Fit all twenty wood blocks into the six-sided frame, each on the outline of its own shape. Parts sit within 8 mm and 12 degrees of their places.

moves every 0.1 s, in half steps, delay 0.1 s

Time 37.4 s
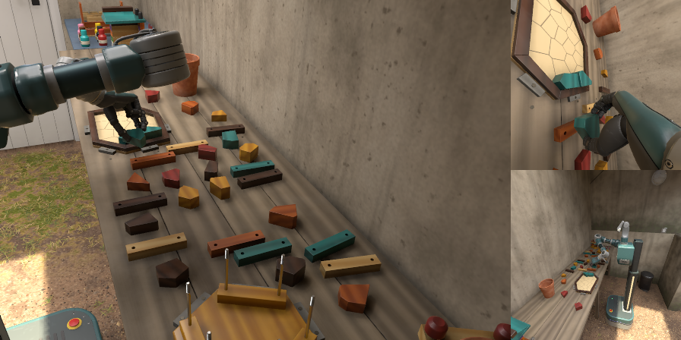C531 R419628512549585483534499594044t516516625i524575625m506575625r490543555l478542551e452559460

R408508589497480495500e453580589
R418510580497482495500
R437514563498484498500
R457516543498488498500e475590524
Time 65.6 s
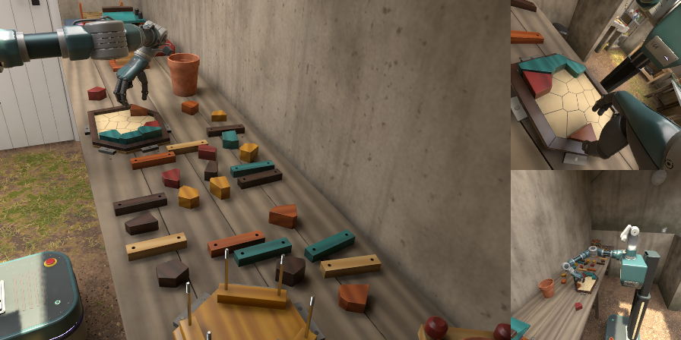C531 R406633577499600498428498431058t515510624i524583625m506583626r490540562l479540556e408568521

R525480397500538500500r500500502l500500502e534486382
R530484382500540500500r500500502e527486367
R532488374500542500500r500500502
R532490376500542500500r500500502l501500501
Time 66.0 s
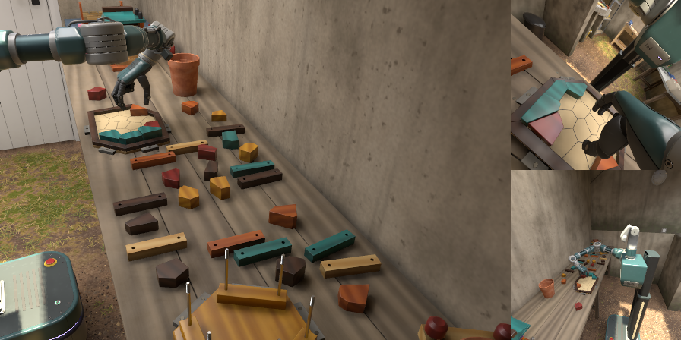C531 R412630553499600499411499454058t515510624i524583625m506583626r490540564l478540558e414565493

R532490376500542500500e491498364
R532492376498542500500l500500501e480496370
R532494374498542500500l500499501e470500376
R532494374500540500500e461506381
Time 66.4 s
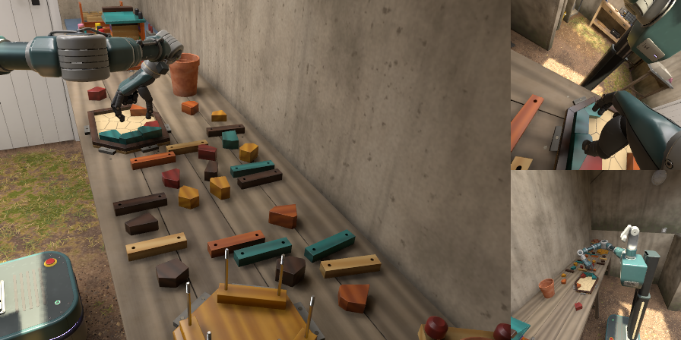C531 R419628526500600499401499484058t515510624i524583625m506583626r490540566l478539559e410565464

R532496374500540500500e454510388
R532498374498542500500e450512399
R532500374498542500500e448512411
R532502376500542500500e446512421
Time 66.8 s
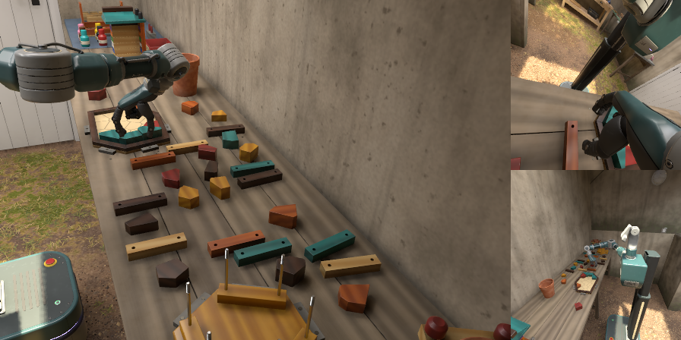C531 R426628499499600499401499514058t515510624i524583625m506583626r490540566l479539560e399567442

R532502376500542500500
R530504373498542500500
R530506373498540500500
R532508376498540500500
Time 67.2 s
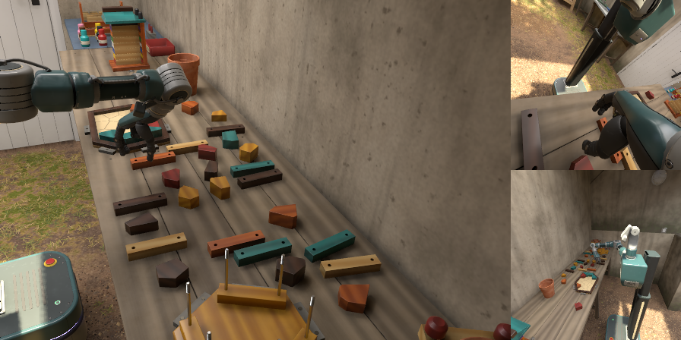C531 R433629472499600499410499544058t515510624i524583625m506583626r490540566l479539560e388570428

R532508376498540498500
R531510378498542498500
R527510387500540500500
R522512402500536500500
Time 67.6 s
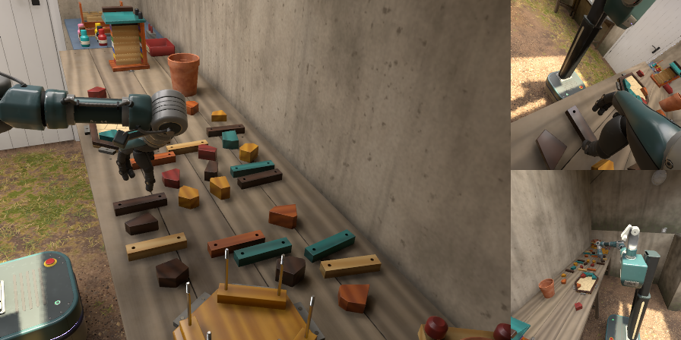C531 R440631446498600500427499569058t515510624i524583625m506583626r490540566l479539560e382572424

R517516432498528498500
R510520459498518498500
R503520484498508500500
R498516498
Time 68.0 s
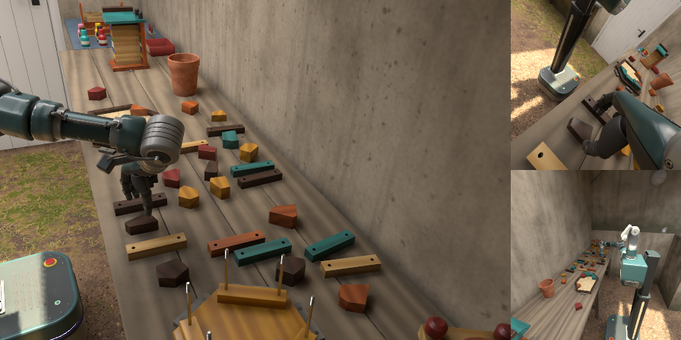C531 R442635436499600500438499579058t515510624i524583625m506583626r490540566l479539560e382573424

R498508502
hold
hold
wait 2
R495506503t500504500i500497500m500497500e506496503
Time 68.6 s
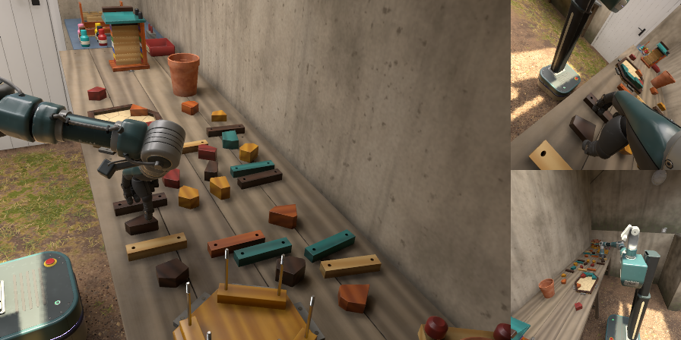C531 R443636436499600499438500579058t515510624i524583625m506583626r490540566l479539560e383573424

R495516503500502500500t500506500i500495500m500495500e507498503
R496528501i500495500m500494499e509502506
R496534499t500505500i500495500m500494499e511506508
R498530502t500504500i500495500m500495500
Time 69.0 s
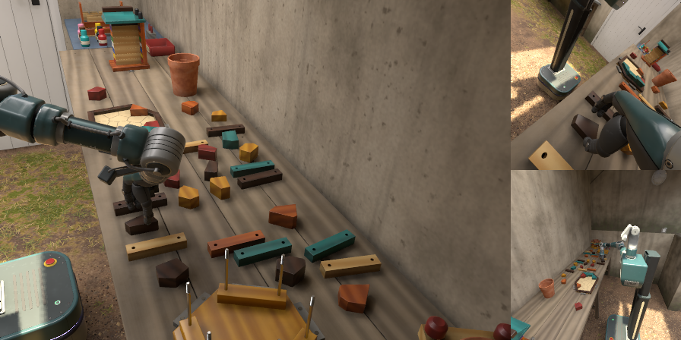C531 R442642436498600499439500579046t515516624i524578625m506577625r490540566l479539560e384573425

R498520502t500504500i500495500m500496500
R496510501t500503500i500495500m500496500
R496502501t500504500i500495500m500495500
Ri500495500
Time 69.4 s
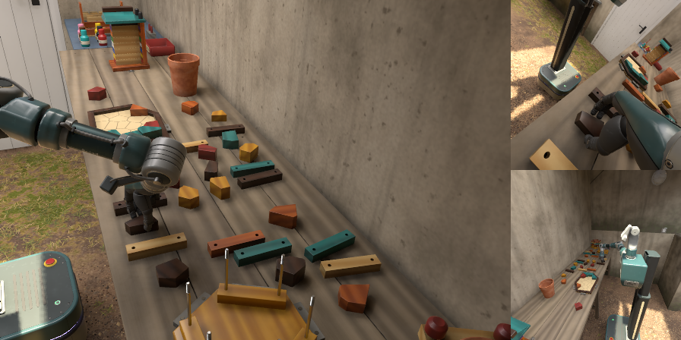C531 R442645436498600499439500579036t515520624i524571625m506571625r490540566l479539560e385574426

Rt500504500i500495500m500496500
Rt500504500i500495500m500495500
Rt500499500i500495500m500501500
Rt500503499i500499499m500499499
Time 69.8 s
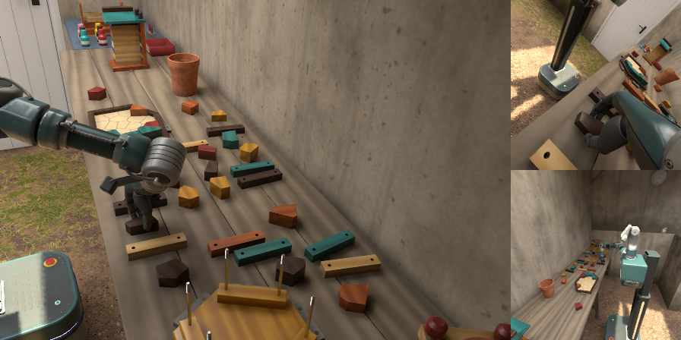C531 R442645436498600499439500579032t515521625i524567626m506569626r490540566l479539560e385574426

Rt500508499i500498499m500497499r500500498l500501498
Rt501512498i499497499m500495499r500500497l501500497
Rr500500497l501501497
Ri499495499m500494498r500500497l501501497
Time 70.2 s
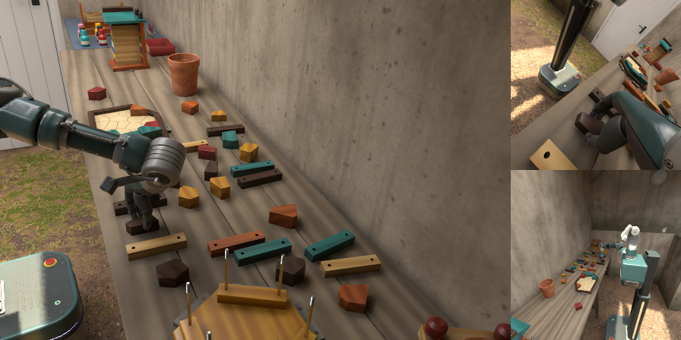C531 R442645436498600499439500579030t515523624i523567625m507569625r490540563l479539557e385574426

Rr500500497
Rr500500497l500500498
R496496501t500510498r500500497l500500498
R496484501
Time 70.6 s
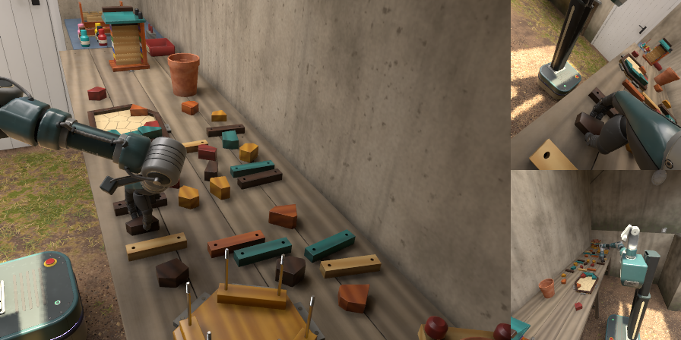C531 R442645436498600499439500579029t515523624i523566625m507569625r490540560l479540554e385574426

R495470503r500501497l500501498
R492452511500496498500
R485440524500492500500
R473438548500484500500r500501499l500501499
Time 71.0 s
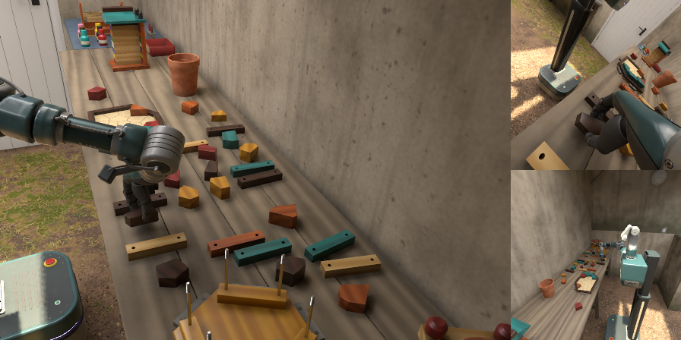C531 R441636438499600499437500577029t515523624i523566625m507569625r490541557l478541552e382573423

R460444572500478500500
R449460596500474500500
R442476611500470502500r500501499
R439488617500470502500
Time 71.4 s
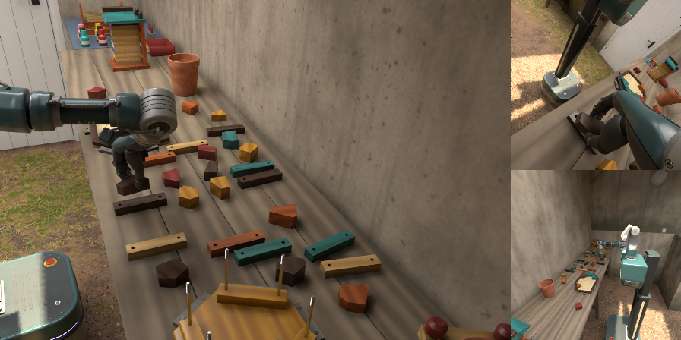C531 R432628457499600499423500564029t515523624i523566625m507569625r490542556l478542551e378572421

R439490619502470500500
R439492621502470500500
R439494621502470502500
R439496621502470502500
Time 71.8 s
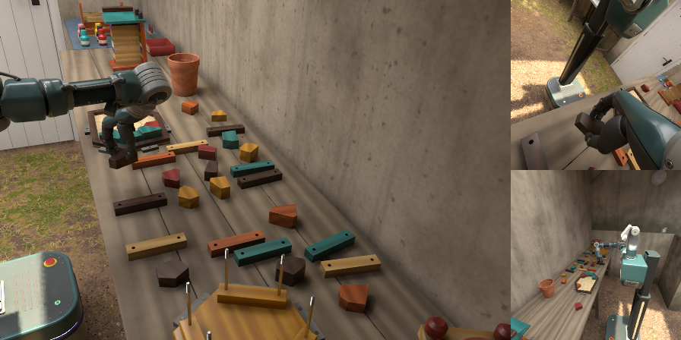C531 R420626481499600498411500546029t515523624i523566625m507569625r490542556l478542551e383572424

R439498621502470502500
R439500621502468500500
R439500621502468500500e560468570
R439502621502470500500e564464583
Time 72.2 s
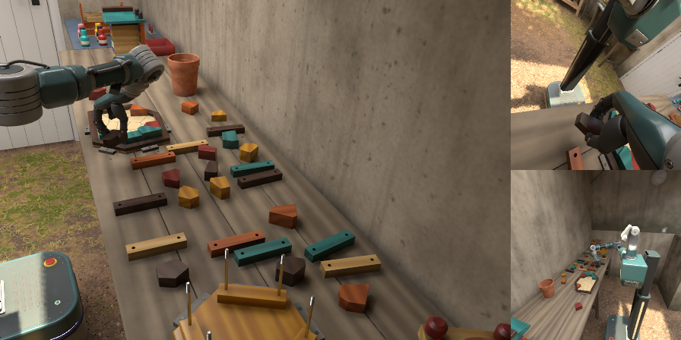C531 R408626507499600499403499524029t515523624i523566625m507569625r490542556l478542551e395569436

R439502619500470500500e562472593
R437508618500470502500e560490603
R439508619502470500500e555492618
R439508621502470500500e547494627
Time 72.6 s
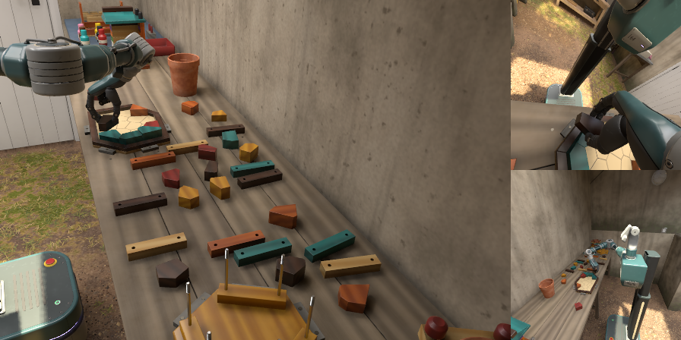C531 R396627532499600498400499502029t515523624i523566625m507569625r490542556l478542551e408564459

R439510617502470500500e537498629
R445518608502472500500e525506625
R452528593502474500500e515516617
R465534567502480500500
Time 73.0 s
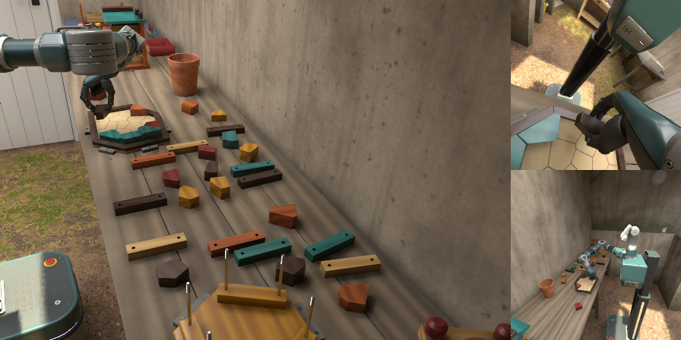C531 R386630552499600498401499483029t515523624i523566625m507569625r490542556l478542551e413564480

R476536540502486500500
R489532516
R495522505
R498512500
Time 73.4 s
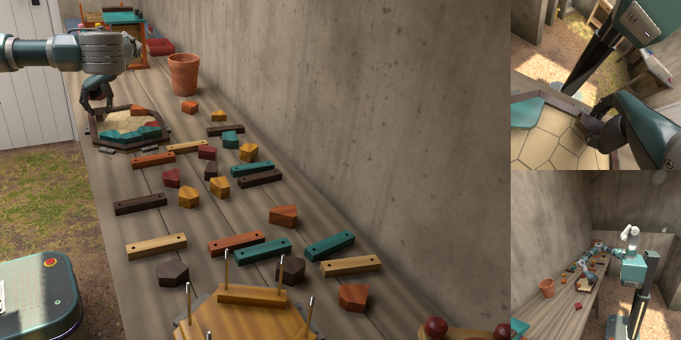C531 R382638560499600499403499475029t515523624i523566625m507569625r490542556l478542551e414569493

hold
hold
hold
R498504502
R496510501
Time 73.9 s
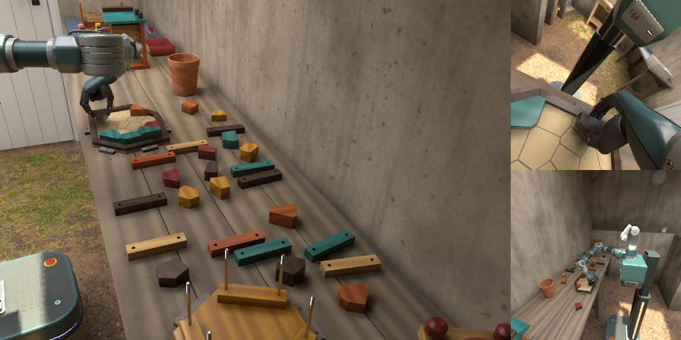C531 R382639560499600499403499475029t515523624i523566625m507569625r490542556l478542551e414570493

R496514501
R496514501
R498514502
R498512500
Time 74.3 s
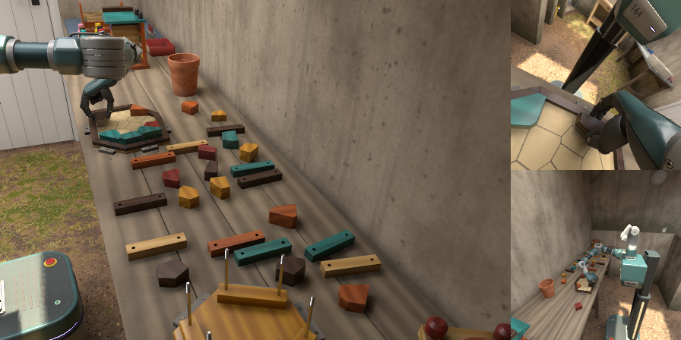C531 R382642560499600499403499475029t515523624i523566625m507569625r490542556l478542551e414572494

hold
hold
R498500502
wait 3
Rt501505499i500498499m499497499
R496498501500502500500t501500500i500499500m500499500
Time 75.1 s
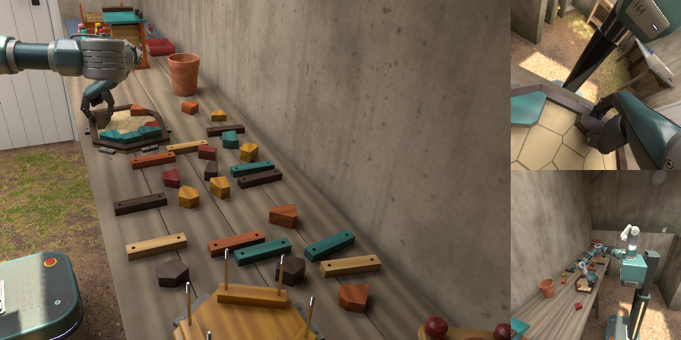C531 R382643560499600499403499475029t515523624i523566625m507569625r490542556l478542551e414573494

Rt500499500i500501500m500501500
Rt500499500i500502500m500502500
R498498500t499498500i500503500m500503500
R498496500t500497500i500503500m500503500
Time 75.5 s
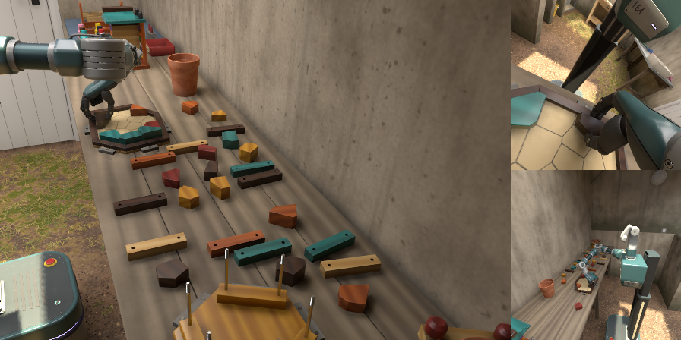C531 R381643560499600499403499476033t516521624i524568625m506570625r490542556l478542551e414572494

R498486500t500492500i500510500m500508500r500500503l501498502
R498474500t500490500i500513500m500511500r500499504l500499502e500482502
R505460497498506500500t500493500r500498507l500498505e500474492
R514452492498516500500e499472471
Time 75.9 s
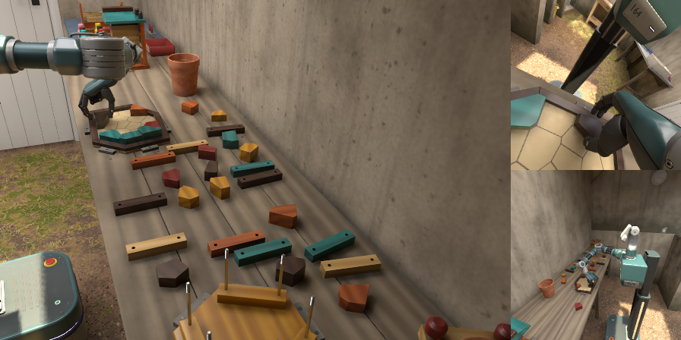C531 R382639559499600499403498476052t515512624i524579625m506580625r490542559l478540553e414569493

R536458482500532500500r500500504e498482445
R557468476500546500500r500500502l501500502e496484426
R575484467500558500500r500500502
R587490461498562500500l500500502
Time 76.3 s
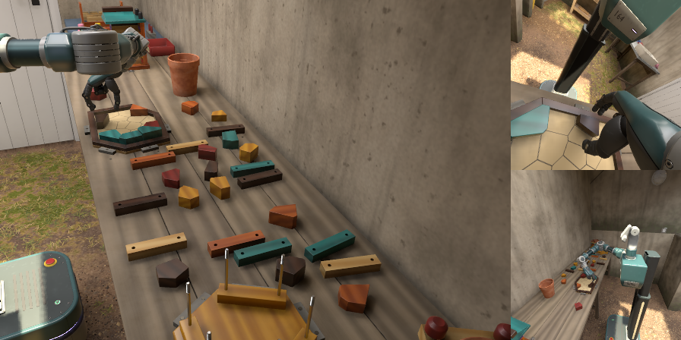C531 R391631555499600499400499502057t515511624i524582625m507583625r490541564l479539557e413566479

R591492458498564498500r500500501l500500502
R593494459500566498500e481498425
R591496458500566498500e480496433
R591496458500564498500
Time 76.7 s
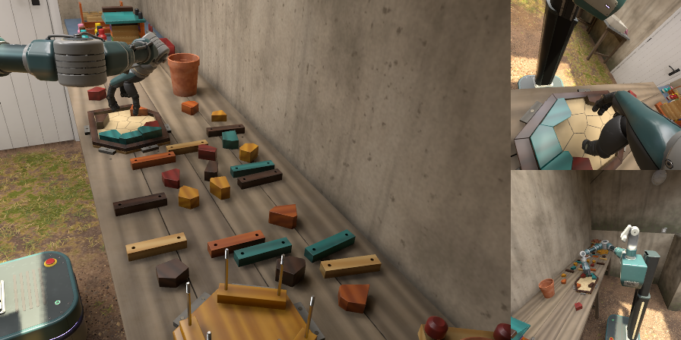C531 R411630546499600499413499548057t515511624i524582625m506583625r490540566l479539559e409566462

R593498459500564498500
R593498459500564500500
R591500458498564500500e482498464
R591500458498564498500
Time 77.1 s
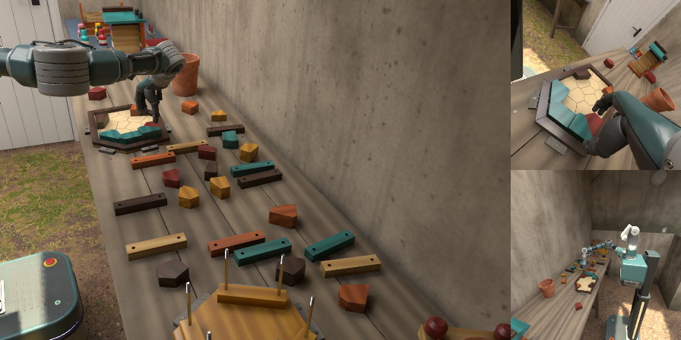C531 R431630537498600499444500583057t515511624i524582625m506583625r490540566l479539559e405566452

R591500460500564498500
R591502458500564498500
R591506458498564498500
R591506460498564498500e495494493
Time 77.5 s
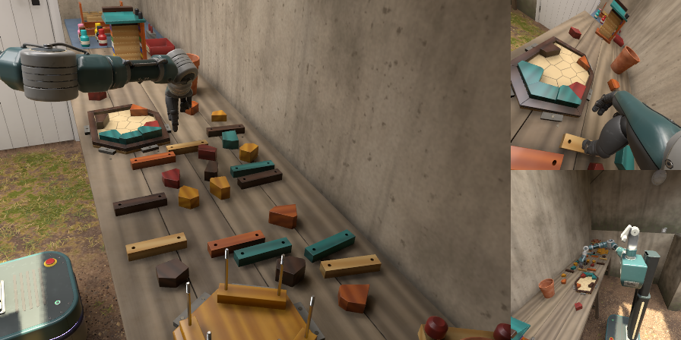C531 R451631528498600499488501599057t515511624i524582625m506583625r490540566l479539559e403567447

R582506465500562498500e498492498
R571508469500558498500
R549514477498544498500
R531518487498528498500
